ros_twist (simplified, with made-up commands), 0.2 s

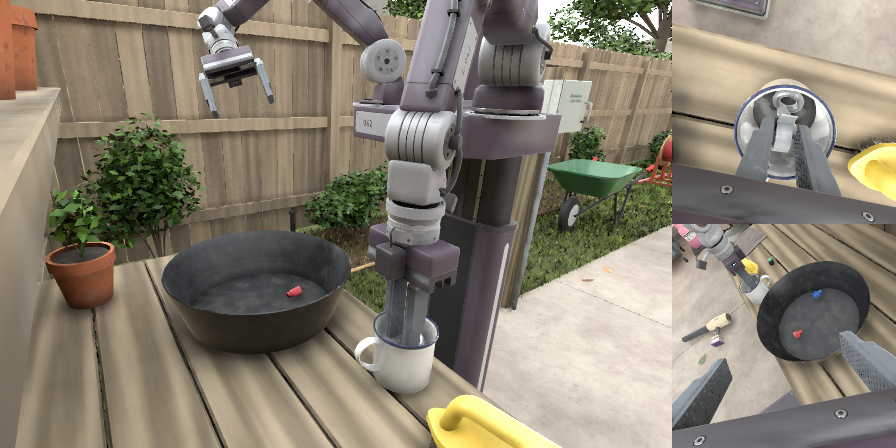R 453 -179 346, 8 76 -64, 91 -32 -27, 110. L 437 335 71, 0 0 -100, 1 100 0, 22. Camera 760 639 386, -53 -78 -34, -83 56 3

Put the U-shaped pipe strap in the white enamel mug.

right_twist: {linear: {x: 0.000, y: 0.000, z: 0.000}, angular: {x: 0.00, y: 0.00, z: 0.00}}
right_gripper: {position: 0.110}
left_twist: {linear: {x: 0.001, y: 0.003, z: 0.075}, angular: {x: 0.01, y: -0.05, z: 0.00}}
left_gripper: {position: 0.022}
